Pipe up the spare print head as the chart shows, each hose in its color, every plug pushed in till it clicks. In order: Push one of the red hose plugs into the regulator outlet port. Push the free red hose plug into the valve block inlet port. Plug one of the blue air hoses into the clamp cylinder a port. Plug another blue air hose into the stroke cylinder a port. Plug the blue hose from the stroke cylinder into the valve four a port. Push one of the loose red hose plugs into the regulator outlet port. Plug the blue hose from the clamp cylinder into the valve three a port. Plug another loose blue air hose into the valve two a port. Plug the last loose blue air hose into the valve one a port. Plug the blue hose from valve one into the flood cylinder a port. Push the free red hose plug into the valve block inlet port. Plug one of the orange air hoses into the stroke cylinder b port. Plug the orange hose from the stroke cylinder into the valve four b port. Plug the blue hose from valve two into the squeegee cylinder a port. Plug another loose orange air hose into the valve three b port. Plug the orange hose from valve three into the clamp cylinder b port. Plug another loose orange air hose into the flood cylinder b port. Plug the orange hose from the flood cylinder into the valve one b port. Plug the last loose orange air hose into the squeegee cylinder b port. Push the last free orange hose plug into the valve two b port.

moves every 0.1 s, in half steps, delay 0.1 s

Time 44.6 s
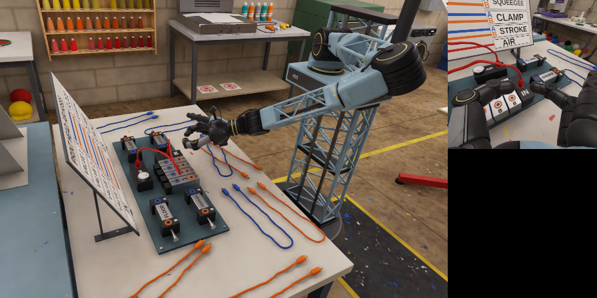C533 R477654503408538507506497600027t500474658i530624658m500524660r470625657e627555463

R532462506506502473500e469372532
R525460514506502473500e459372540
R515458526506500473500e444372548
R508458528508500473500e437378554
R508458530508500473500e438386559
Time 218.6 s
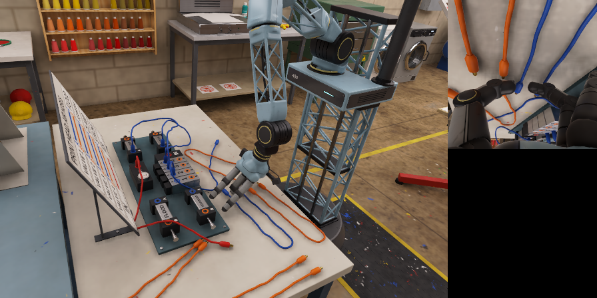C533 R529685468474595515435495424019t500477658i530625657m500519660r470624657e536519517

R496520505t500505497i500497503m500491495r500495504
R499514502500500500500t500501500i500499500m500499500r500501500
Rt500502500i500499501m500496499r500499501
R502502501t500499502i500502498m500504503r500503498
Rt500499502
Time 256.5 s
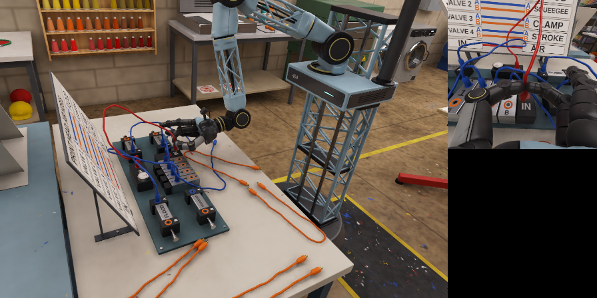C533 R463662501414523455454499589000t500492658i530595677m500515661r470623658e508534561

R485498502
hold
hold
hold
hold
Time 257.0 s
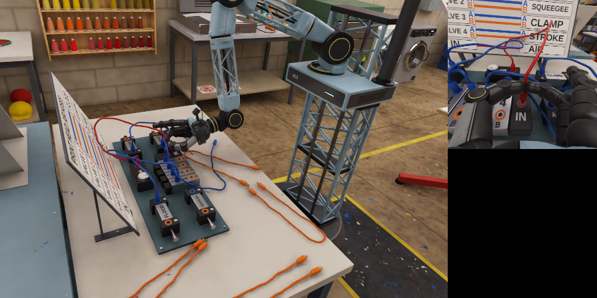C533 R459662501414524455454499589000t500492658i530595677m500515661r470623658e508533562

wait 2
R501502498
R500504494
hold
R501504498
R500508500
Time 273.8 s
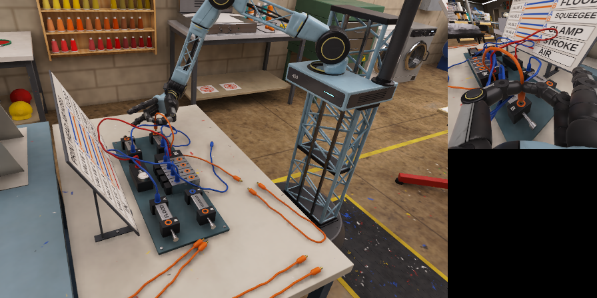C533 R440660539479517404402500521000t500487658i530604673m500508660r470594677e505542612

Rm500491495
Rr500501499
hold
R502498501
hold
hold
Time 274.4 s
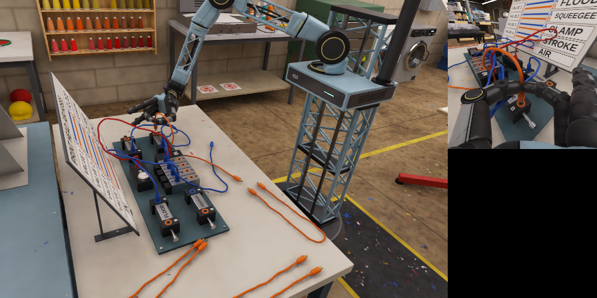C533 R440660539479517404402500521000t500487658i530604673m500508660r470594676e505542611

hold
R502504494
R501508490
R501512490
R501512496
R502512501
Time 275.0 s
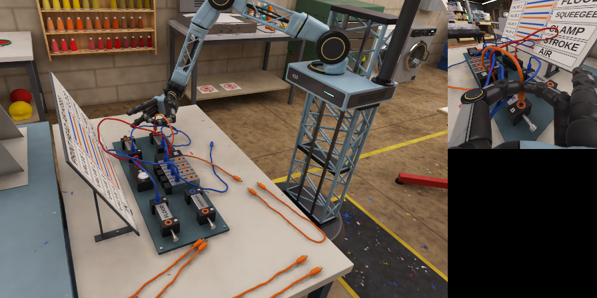C533 R440662538479517404402500521000t500487658i530604673m500508660r470594676e504544611

R502512501
R502514499
R502514501
R503512503
R503512503t500507496m500489494e495522503
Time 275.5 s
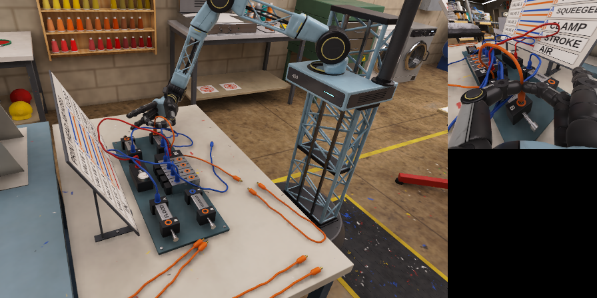C533 R440664538479517404402500521000t500487658i530604673m500508660r470594676e504546611

R503512503t500508496m500487493e495522503
R503512503t500509495m500486492
Rt500510494m500484490
Rt500511493m500482489
Rt500512493m500481488
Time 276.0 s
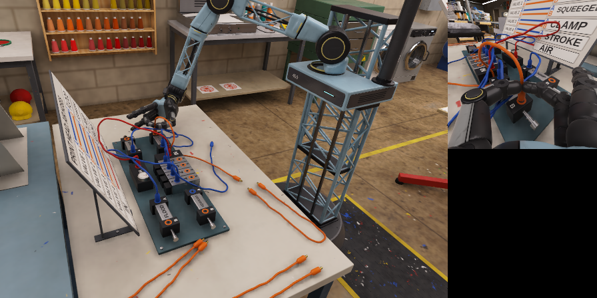C533 R440665538479517404402499521000t500487658i530604673m500508660r470594676e504547612

hold
hold
R503512503t500517489i500501499m500474481r500502499
R503514503t500520485m500469475
R501518502t500521485i500500499m500468475r500501500
R501522502i500497501
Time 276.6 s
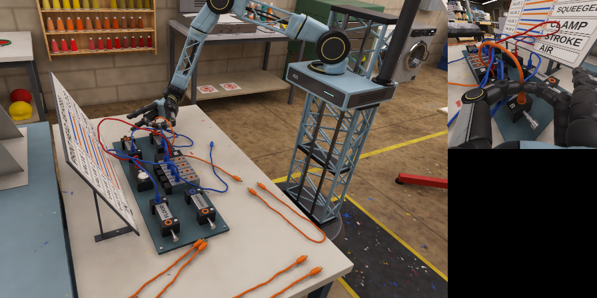C533 R440665538479517404402499521000t500488658i530604672m500508660r470596676e503547612

R503524503i500496502r500499501
R504522501i500494503
R504522501i500494503
R502522499
hold
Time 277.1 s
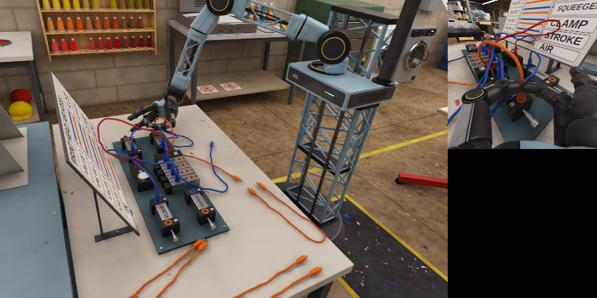C533 R440666538479517404402499521000t500488658i530597675m500508659r470595676e503549612

Ri500498501
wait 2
R502512499t500517487i500502499m500472478r500502499
R502502499500500500500t500505494i500514492m500488490r500514492
R502500499t500491500i500523486m500508499r500524486
R503498503t500486502i500519488m500516501r500519488
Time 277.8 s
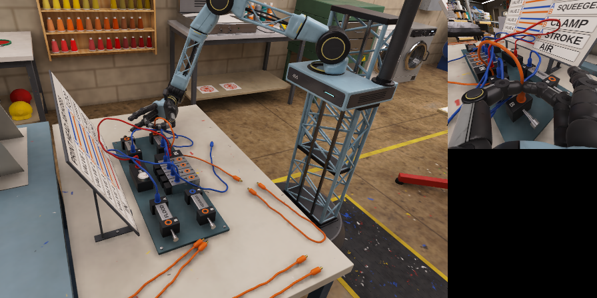C533 R440666538479517404402499521000t500487657i530602673m500508659r470602673e503548611

R507488525t500485503i500516489m500518502r500516489
R512472550t500487501i500510492r500506495
R514460563503504503500t500493500m500505501r500511491
R515452559508506507500t500499499m500499500r500507493e522448523
R511452552521514513500t500502500m500498500r500504496e533422523
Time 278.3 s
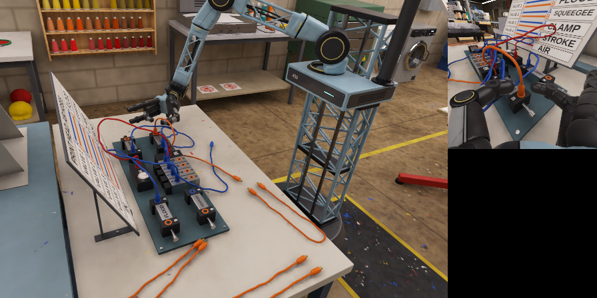C533 R442660547477518404403498523030t500472658i530623658m500526660r470622660e507539617

R511454547532520518500i500501499r500503497e542400506
R512456541540526521500r500505496
R522454530540524514500
R532450520538522505500r500503497
R537446517535522500500
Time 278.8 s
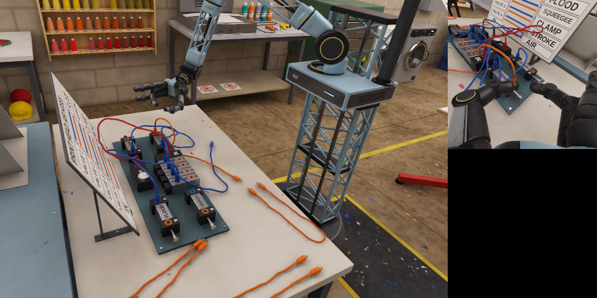C533 R445649557457539419410477537026t500474658i530625657m500524660r470625657e521510614

R538446512534524498500
R546454487533524493500
R555462463531526488500
R561470445529528486500
R557474449526526485500
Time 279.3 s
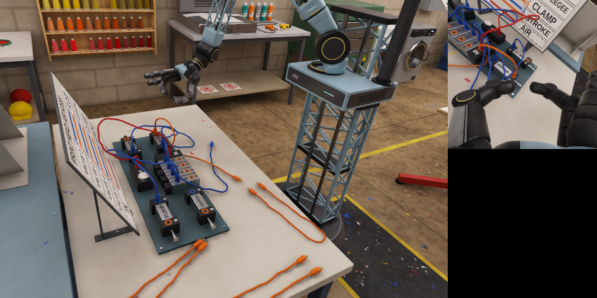C533 R456638555445562444417470548026t500474658i530625657m500524660r470625657e539485595

R550480453522524484500
R543484455515524484500
R541484454513524483500
R541484454513524485500
R538484459511522485500
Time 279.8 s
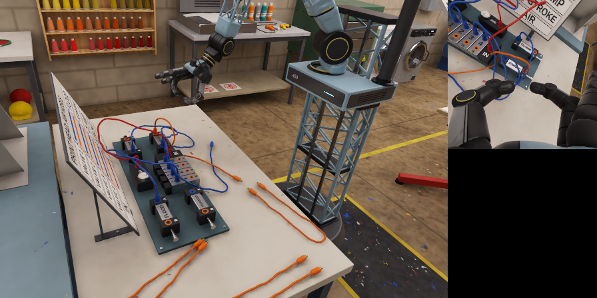C533 R468634545445576466425473560026t500474658i530625657m500524660r470625657e555473577

R535486461508520486500
R531488466507520485500
R534488464506520487500
R534488464506520487500
R534488464506522487500
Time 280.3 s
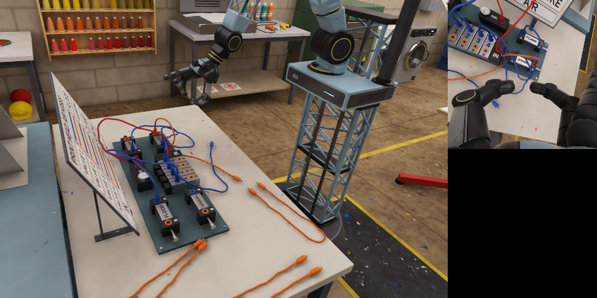C533 R476631536450584480434478571026t500474658i530625657m500524660r470625657e566468563

R534488464505524485500
R534486462502524486500
R536486463502524486500
R536486463502524486500
R537486461503524484500e520506456
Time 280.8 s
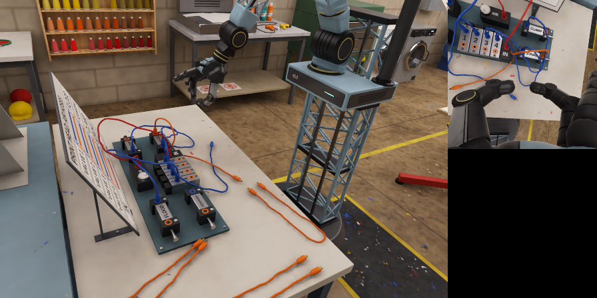C533 R485627527458590491447484583026t500474658i530625657m500524660r470625657e578466550

R549482450500532481500e518504468
R561476437499544477500e521504467
R576474421496554472500e522506461
R586474409495560469500e517510457
R589492408493564469500e503520451
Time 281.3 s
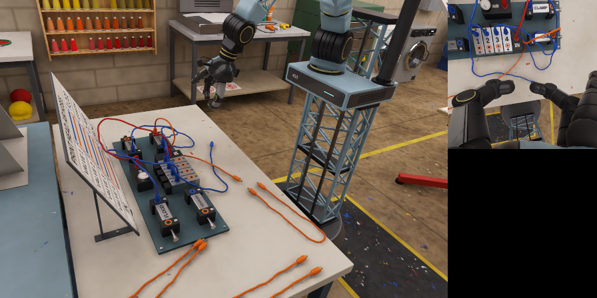C533 R500622512475597502478493597026t500474658i530625657m500524660r470625657e588465544

R585530415493564469500
R570576427492560470500
R547614449492556472500e424572408
R528632469491554474500
R520640481491550476500
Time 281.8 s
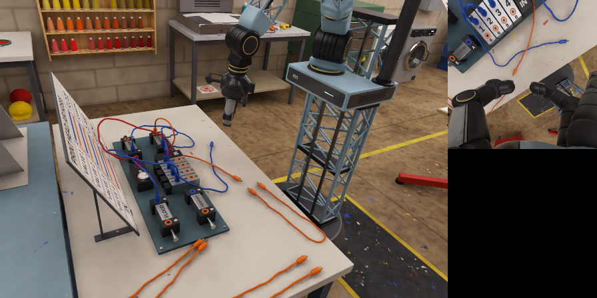C533 R517636494501600503530497595026t500474658i530625657m500524660r470625657e579476527

R517642484491544481500
R517642486493536483500
R514630490493528488500
R508606494496516493500
R504574499497508497500
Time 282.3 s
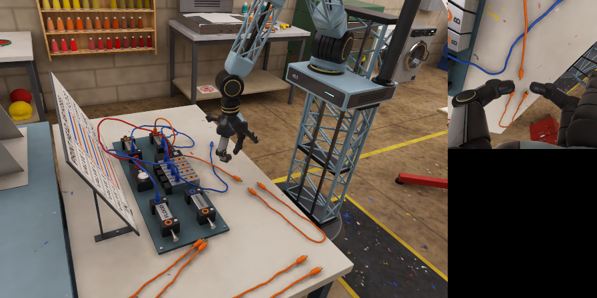C533 R522669490515599496559494581026t500474658i530625657m500524660r470625657e558497515

R502538501
hold
hold
hold
R506522500499500502500t500501500m500499500
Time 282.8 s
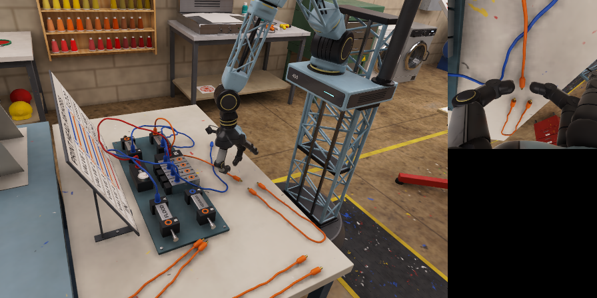C533 R522676490516599494560495580026t500474658i530625657m500524660r470625657e554500515

R510540501t500505500m500495500
R512546502499502502500
R508538502t500505497i500498502m500492496r500497502
R508532500t500500499i500500499m500499500r500500501e476534491
R506528500i500500499m500499500e478532489
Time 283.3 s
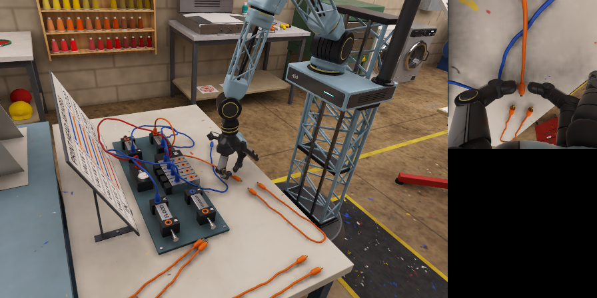C533 R523684489515599494561496579015t500479657i530624657m500517658r470623658e549507513

Rt500504498i500497503m500491497r500497503e486524492
R502506501t500500501i500501499m500501501r500501499
Rt500501501r500501499
hold
Ri500505496
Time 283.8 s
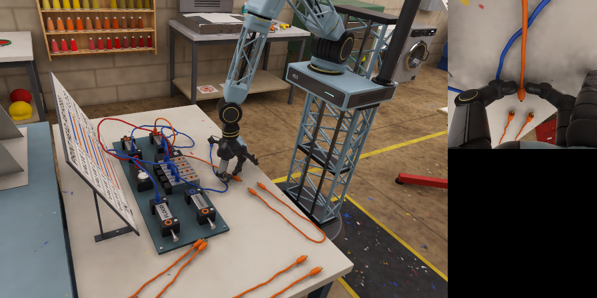C533 R524687489515599494561496579015t500479657i530621661m500517660r470624657e548508513

Rt500502500i500505496m500497500
Rt500505500m500495500
hold
Rt500505500m500495500
Rt500504500m500495500
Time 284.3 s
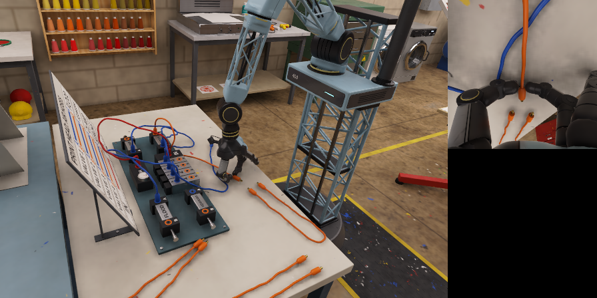C533 R524687489515599494561496579008t500482658i530625657m500514660r470624657e548508513

Rt500504500m500495500
Rt500504500m500495500
Rt500502498i500499501m500495497r500499501
Rt500507496i500496503m500488493r500495504
Rt500512493i500492506m500482488r500493506
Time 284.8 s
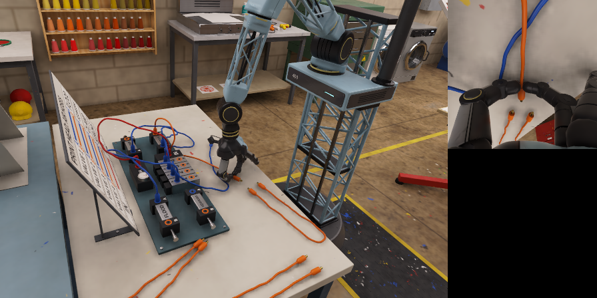C533 R524687489515599494561496579002t500484658i530625657m500510660r470624657e548508513

R501496502t500512493i500493506m500481488r500492506
R501480502i500492506r500492506
R502464501t500509495i500492506m500485491r500492506
R502456499t500506497i500492506m500491495r500492505
R502462501t500505498i500492505m500492496r500492505
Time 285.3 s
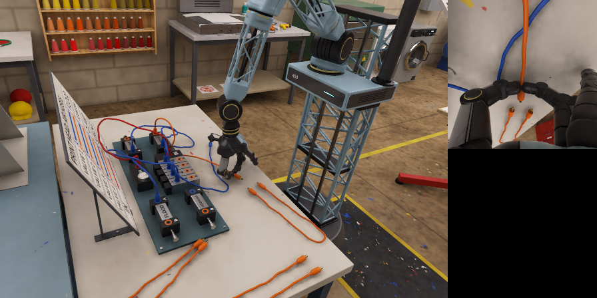C533 R524682489515599494561496579000t500486657i530613666m500508659r470613666e552503514

Ri500492505r500492505
R501494502i500492505r500492505
Rt500506497i500492505m500491495r500492504
Rr500492504
Ri500497502r500493504
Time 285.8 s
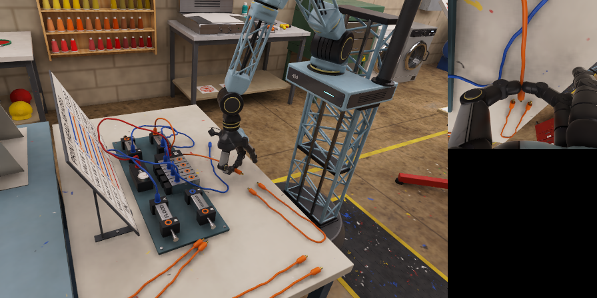C533 R524678489515599494561496579000t500486658i530602674m500509660r470601673e553501515

R498478501500498500500i500499500r500495503
R493446502499496502500
R484410504497490510500
R479392506494484519500i500498501
R472386504494478534500t500507496i500497501m500489494
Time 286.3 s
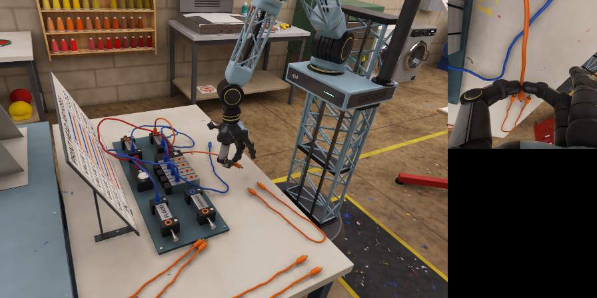C533 R521666489511599493557499582000t500486658i530599675m500509660r470595676e563490520

R469388505494476546500t500508495m500487492
R469408505497478551500t500510494i500498501m500485490e587444518
R469438505500482548500t500511494i500499500m500483490e573470495
R467460505504488543500m500483489r500501500e564494467
R466466502504490541500t500511493m500482489e567506451
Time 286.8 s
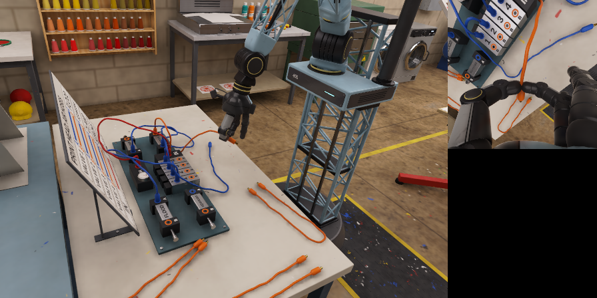C533 R512644491476596489537520591000t500487658i530596676m500508660r470595676e584475526

R468470501504490541500t500512493m500481488
R470480503505492539500r500499500
R470490503508496536500e556540421
R468490503508496536500e544544424
R465490506507496538500i500499500e538548424
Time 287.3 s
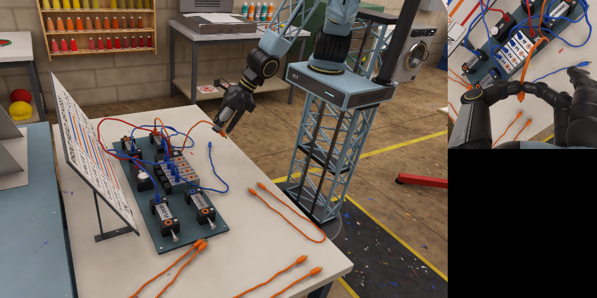C533 R503638491449586490524525594000t500487658i530595676m500508660r470595676e599478514

R460492507512496543500e540562412
R450496506516498551500e538586395
R441498507520500558500e529608383
R438502506524502559500e512620385
R434506509526504558500e491628393
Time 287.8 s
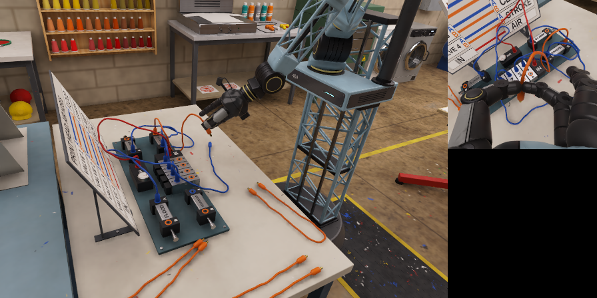C533 R490635493420560497512520597000t500487658i530594676m500508660r470595676e607495493

R434512509527506556500e468634405
R436530510526508552500e442640417
R438550510524508545500e417646431
R451572510519506533500e414640445
R473584506511504518500
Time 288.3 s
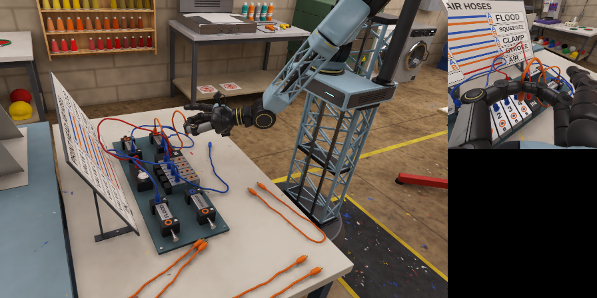C533 R473640496403523511512502599000t500487658i530594676m500508660r470595676e595525476

R494586505t500510494i500500501m500483490r500499500
R501578502t500511493m500482489
R501560502t500508495i500499501m500487492
R499530502t500506497m500491495
hold
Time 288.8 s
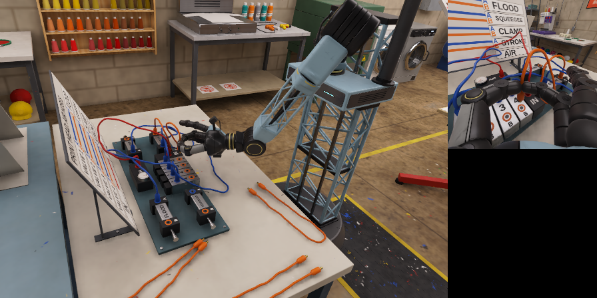C533 R471658496402517513513499599000t500487658i530594677m500508660r470594676e589542471

hold
Ri500501500
R501502502
R498510506
R495520509
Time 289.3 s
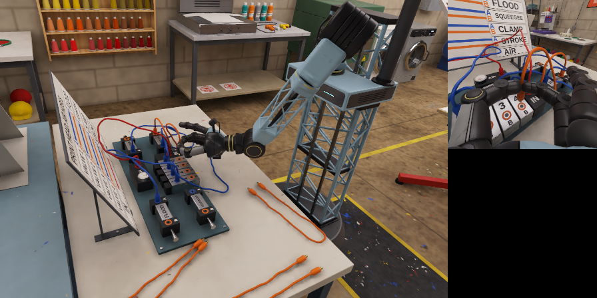C533 R471658496402517513513500599000t500487658i530595677m500508660r470594676e589542471

R496526507
R499524504
R501518502
R501516502
R501514502
